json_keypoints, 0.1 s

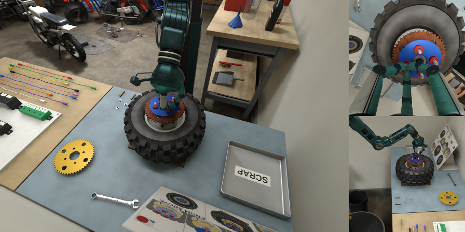R 593 78 221, 0 -1 -100, -100 5 0, 7, tips 0 -12 152, 10 6 151, -10 6 152. Base. Camera 953 174 615, -63 -13 -77, -22 98 1
{"arm": {"points": [592.4, 78.3, 340.7, 606.1, 76.9, 220.7, 579.0, 78.4, 220.7], "thumb": [0.0, -12.5, 151.6], "index": [10.2, 5.9, 151.0], "middle": [-9.8, 5.7, 151.6]}, "base": [0.0, 0.0, 0.000]}

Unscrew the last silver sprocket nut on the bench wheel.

{"arm": {"points": [592.6, 78.1, 341.5, 602.7, 77.4, 221.5, 582.7, 78.1, 221.5], "thumb": [0.0, 0.5, 144.6], "index": [-3.7, -3.1, 142.0], "middle": [4.2, -3.3, 142.6]}}
